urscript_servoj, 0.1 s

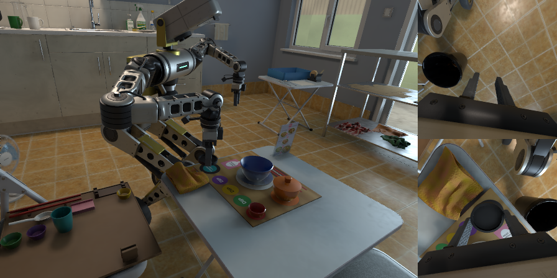R joints 64 69 -72 126 80 -90 34, 342 -269 582, -1 0 -100, -35 93 0, 69. L joints 47 105 -62 131 89 -73 29, 265 399 598, 0 0 -100, 0 100 0, 36. Torso joints 88. Base. Camera 605 -1009 1012, -31 86 -41, 93 35 4
servoj([1.1173, 1.2120, -1.2509, 2.1992, 1.3892, -1.5783, 0.5987]) # right
rq_move(96) # right
servoj([0.8264, 1.8295, -1.0746, 2.2820, 1.5529, -1.2812, 0.4991]) # left
rq_move(172) # left
set_torso([0.088])
set_base([0.000, 0.000, 0.0000])

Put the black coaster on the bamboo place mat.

servoj([1.0922, 1.1719, -1.2999, 2.1613, 1.3290, -1.5304, 0.5964]) # right
rq_move(119) # right
servoj([0.8266, 1.8298, -1.0744, 2.2819, 1.5540, -1.2815, 0.4986]) # left
set_base([0.000, 0.000, -0.0003])
